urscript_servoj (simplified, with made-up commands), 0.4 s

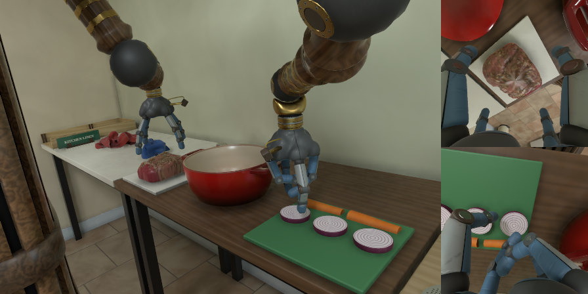R joints 60 41 -117 96 37 -77 -1, 507 -159 70, 0 1 -100, 56 83 1, 90, tips 0 -60 179, -25 0 114, 0 50 179, 6 0 165. L joints -57 32 114 109 -29 -93 39, 441 436 145, 0 0 -100, 23 -97 0, 195, tips 0 110 179, 110 0 179, 0 -110 179, -110 0 179. Torso joints 649. Base. Camera -51 -647 416, 56 79 -26, 79 -60 -11
right: servoj([1.0497, 0.7215, -2.0407, 1.6718, 0.6459, -1.3399, -0.0236])
right: rq_move(138)
right: set_thumb([0.000, -0.060, 0.179])
right: set_index([-0.025, 0.000, 0.114])
right: set_middle([0.000, 0.050, 0.179])
right: set_ring([0.006, 0.000, 0.165])
left: servoj([-0.9876, 0.5643, 1.9969, 1.8962, -0.5100, -1.6287, 0.6889])
left: rq_move(0)
left: set_thumb([0.000, 0.110, 0.179])
left: set_index([0.110, 0.000, 0.179])
left: set_middle([0.000, -0.110, 0.179])
left: set_ring([-0.110, 0.000, 0.179])
set_torso([0.649])
set_base([0.000, 0.000, 0.0000])

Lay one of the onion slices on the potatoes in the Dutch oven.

right: servoj([1.0241, 0.6917, -2.0420, 1.5888, 0.6270, -1.2926, -0.0399])
right: set_index([-0.026, 0.000, 0.113])
right: set_ring([0.007, 0.000, 0.165])
